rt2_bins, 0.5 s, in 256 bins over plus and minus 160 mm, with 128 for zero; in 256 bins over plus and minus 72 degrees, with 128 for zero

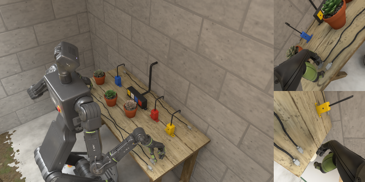R 300 -505 83, -13 -54 -83, 98 4 -18, 26, tips 15 26 124, 23 67 126, 6 67 125, -10 40 66, -21 39 59. L 259 356 45, -4 14 -99, -96 25 7, 26, tips 15 -26 124, 23 -67 125, 6 -67 126, -10 -40 66, -21 -39 60. Base. Camera -263 -1043 1276, 45 61 -65, 81 -59 1

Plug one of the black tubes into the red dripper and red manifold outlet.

0 98 127 107 162 114 118 186 128 128 128 128 128 128 128 128 128 128 128 128 128 128 128 128 128 128 128 128 128 186 128 128 128 128 128 128 128 128 128 128 128 128 128 128 128 128 128 128
